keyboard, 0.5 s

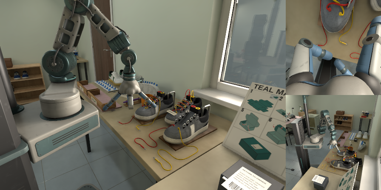R -63 359 743, 0 100 0, 14 0 -99, 13, tips 0 -16 127, 124 0 138, 0 16 127, -124 0 138. Base. Camera 456, 0 35 94, 100 0 0

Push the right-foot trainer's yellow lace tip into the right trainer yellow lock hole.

> d30 f33 s20 e53
